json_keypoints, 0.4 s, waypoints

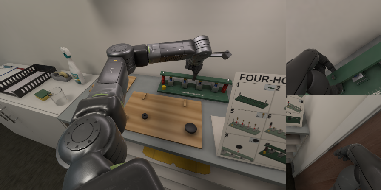R 348 -363 311, 0 0 -100, 100 0 0, 96, tips 15 -12 123, 21 106 124, 4 106 125, -13 107 122, -28 104 102. L 563 472 95, -1 3 -100, -71 -70 -1, 15, tips 16 -25 124, 16 -66 126, 7 -45 62, -10 -42 56, -22 -42 51. Base. Head 62 39. Camera 74 76 490, 31 69 -66, 88 -47 -8
{"right": {"points": [348.4, -363.2, 431.2, 290.2, -363.1, 311.2, 406.2, -363.1, 311.1], "thumb": [15.0, -12.0, 123.1], "index": [21.1, 105.6, 124.2], "middle": [4.0, 106.2, 125.3], "ring": [-12.5, 106.7, 121.6], "little": [-28.2, 104.4, 102.2]}, "left": {"points": [564.6, 468.8, 214.5, 550.9, 460.0, 94.3, 576.0, 484.9, 94.8], "thumb": [15.6, -25.1, 124.2], "index": [16.0, -66.0, 125.7], "middle": [6.9, -44.8, 62.4], "ring": [-10.4, -42.4, 56.2], "little": [-22.0, -42.1, 51.2]}, "base": [0.0, 0.0, 0.000], "head": [1.085, 0.684]}

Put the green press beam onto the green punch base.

{"right": {"points": [348.5, -362.9, 431.2, 290.5, -362.8, 311.2, 406.5, -362.8, 311.2]}, "left": {"points": [565.3, 471.2, 213.7, 555.9, 468.0, 93.6, 570.5, 482.6, 93.9], "thumb": [18.7, -47.1, 118.2], "index": [18.4, -44.4, 118.4], "middle": [6.9, -44.3, 62.7], "ring": [-10.6, -42.7, 56.0], "little": [-21.7, -42.1, 51.2]}, "base": [-0.1, 0.1, 0.000], "head": [1.082, 0.683]}
